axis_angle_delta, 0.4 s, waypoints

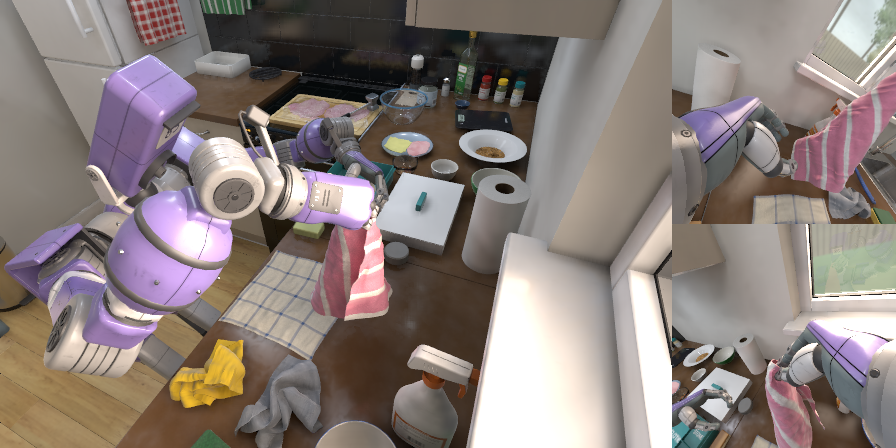R 609 -72 402, 0 71 -71, 100 0 0, 0, tips 16 41 125, 22 51 126, 4 46 125, -13 46 122. L 560 141 222, 0 -88 -47, -100 0 0, 40, tips 15 -19 124, 21 -75 125, 4 -74 125, -13 -74 121. Base. Camera 723 -506 754, -24 71 -66, 96 29 -5

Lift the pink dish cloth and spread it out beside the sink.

right position: 0.2 0.0 -0.1; rotation: 0.01 0.15 -0.99 2.9; thumb: 0.5 3.8 -2.2; index: -0.4 -2.6 -1.3; middle: 0.2 -1.0 -0.6; ring: 0.0 0.1 0.0
left position: -0.1 -0.2 0.0; rotation: 0.33 0.01 0.94 1.5; gripper: 4.0; thumb: 0.0 0.0 0.0; index: 0.0 0.0 0.1; middle: 0.0 0.0 0.0; ring: 0.0 0.0 0.0
